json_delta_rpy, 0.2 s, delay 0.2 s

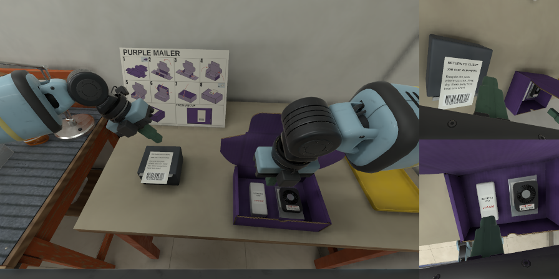R 390 -151 152, 12 -1 -99, 0 -100 1, 0. L 522 152 161, 7 -51 -86, -1 -86 51, 0. Base. Head 0 49. Camera 171 0 554, 66 0 -75, 0 -100 0

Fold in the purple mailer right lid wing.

{"base": {"forward": -9.2, "left": -9.2, "turn_left": -0.6}}
